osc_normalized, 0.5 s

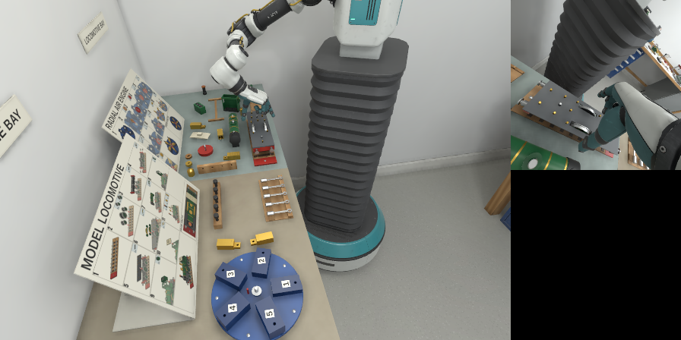R 257 -312 958, 1 2 -100, -49 87 1, 71, tips 15 -12 123, 15 104 124, 6 44 75, -10 40 66, -21 39 60. Base. Camera 1119 100 1553, -65 -34 -67, -40 91 -8

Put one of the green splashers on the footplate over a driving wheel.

[-0.006, 0.011, 0.006, -0.001, 0.001, 0.000, -0.49, 0.000, 0.000, 0.000, 0.000, 0.000, 0.000, 0.000, 0.000, 0.000, 0.000, 0.000, 0.000, 0.000, 0.000, 0.000, -0.118, 0.389, -0.295]
